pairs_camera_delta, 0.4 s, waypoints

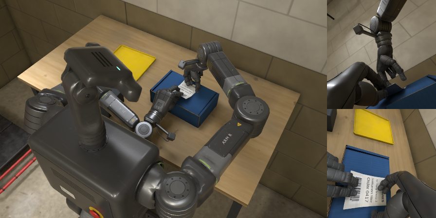R 122 -94 1261, 10 79 61, -42 -52 74, 45, tips 15 17 124, 23 77 125, 6 77 125, -10 40 66, -21 39 59. L 61 -58 1232, 53 -30 79, -17 88 45, 0, tips 15 -42 125, 24 -51 126, 6 -54 125, -10 -43 56, -22 -42 51. Base. Camera 1870, 0 -64 -77

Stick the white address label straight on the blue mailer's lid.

R: position x=+0 y=+8 z=+10 rotation rx=+0.3 ry=+0.0 rz=+0.1 grip=-1 thumb thumb_x=+0 thumb_y=+1 thumb_z=+1 index index_x=+0 index_y=+0 index_z=+0 middle middle_x=+0 middle_y=+0 middle_z=+0 ring ring_x=+0 ring_y=+0 ring_z=+0 little little_x=-1 little_y=+0 little_z=+0 | L: position x=+0 y=+0 z=+0 grip=+1 thumb thumb_x=+3 thumb_y=-12 thumb_z=-4 index index_x=-2 index_y=+8 index_z=-4 middle middle_x=-1 middle_y=+6 middle_z=-3 ring ring_x=+0 ring_y=+1 ring_z=+0 little little_x=+1 little_y=+0 little_z=+0 | base forward=+0 left=+0 turn_left=+0.0
